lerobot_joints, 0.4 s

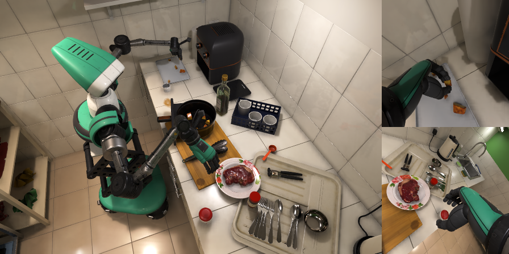R joints 122 93 -80 108 63 -109 58, 391 -532 263, -1 0 -100, 55 -84 0, 54, tips 15 12 124, 21 81 126, 4 81 126, -12 82 122, -27 84 109. L joints 112 55 -109 77 61 -86 113, 617 455 88, 21 -2 -98, -9 -100 0, 13, tips 15 -32 124, 23 -60 125, 6 -61 125, -10 -42 56, -22 -42 51. Torso joints 241. Base. Camera 171 -998 1123, 20 60 -77, 93 -36 -4
{"right_j1.pos": 122.4, "right_j2.pos": 92.6, "right_j3.pos": -79.5, "right_j4.pos": 108.4, "right_j5.pos": 63.5, "right_j6.pos": -109.2, "right_j7.pos": 58.2, "right_grip.pos": 56, "right_thumb_x.pos": 15.3, "right_thumb_y.pos": 12.1, "right_thumb_z.pos": 124.4, "right_index_x.pos": 20.8, "right_index_y.pos": 81.3, "right_index_z.pos": 125.7, "right_middle_x.pos": 4.0, "right_middle_y.pos": 81.3, "right_middle_z.pos": 125.6, "right_ring_x.pos": -12.5, "right_ring_y.pos": 81.7, "right_ring_z.pos": 122.0, "right_little_x.pos": -27.4, "right_little_y.pos": 84.2, "right_little_z.pos": 109.1, "left_j1.pos": 112.1, "left_j2.pos": 54.6, "left_j3.pos": -109.1, "left_j4.pos": 76.9, "left_j5.pos": 61.0, "left_j6.pos": -85.9, "left_j7.pos": 112.6, "left_grip.pos": 13, "left_thumb_x.pos": 15.0, "left_thumb_y.pos": -32.4, "left_thumb_z.pos": 124.2, "left_index_x.pos": 23.3, "left_index_y.pos": -59.6, "left_index_z.pos": 125.4, "left_middle_x.pos": 6.3, "left_middle_y.pos": -60.7, "left_middle_z.pos": 124.9, "left_ring_x.pos": -10.0, "left_ring_y.pos": -42.4, "left_ring_z.pos": 56.2, "left_little_x.pos": -21.8, "left_little_y.pos": -41.6, "left_little_z.pos": 51.4, "t1.pos": 241.2, "forward.pos": 0.0, "left.pos": 0.0, "turn_left.pos": 0.0}

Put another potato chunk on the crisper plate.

{"right_j1.pos": 122.4, "right_j2.pos": 92.6, "right_j3.pos": -79.5, "right_j4.pos": 108.4, "right_j5.pos": 63.5, "right_j6.pos": -109.3, "right_j7.pos": 58.2, "right_grip.pos": 56, "right_thumb_x.pos": 15.3, "right_thumb_y.pos": 12.2, "right_thumb_z.pos": 124.4, "right_index_x.pos": 20.8, "right_index_y.pos": 81.2, "right_index_z.pos": 125.7, "right_middle_x.pos": 4.0, "right_middle_y.pos": 81.4, "right_middle_z.pos": 125.6, "right_ring_x.pos": -12.5, "right_ring_y.pos": 81.8, "right_ring_z.pos": 122.0, "right_little_x.pos": -27.3, "right_little_y.pos": 84.2, "right_little_z.pos": 109.1, "left_j1.pos": 112.8, "left_j2.pos": 54.5, "left_j3.pos": -109.1, "left_j4.pos": 76.7, "left_j5.pos": 61.3, "left_j6.pos": -86.5, "left_j7.pos": 112.0, "left_grip.pos": 0, "left_thumb_x.pos": 15.9, "left_thumb_y.pos": -39.7, "left_thumb_z.pos": 122.1, "left_index_x.pos": 22.6, "left_index_y.pos": -55.4, "left_index_z.pos": 124.2, "left_middle_x.pos": 6.1, "left_middle_y.pos": -57.6, "left_middle_z.pos": 123.7, "left_ring_x.pos": -10.4, "left_ring_y.pos": -42.0, "left_ring_z.pos": 56.6, "left_little_x.pos": -21.1, "left_little_y.pos": -40.7, "left_little_z.pos": 52.0, "t1.pos": 240.8, "forward.pos": 0.0, "left.pos": 0.1, "turn_left.pos": 0.0}
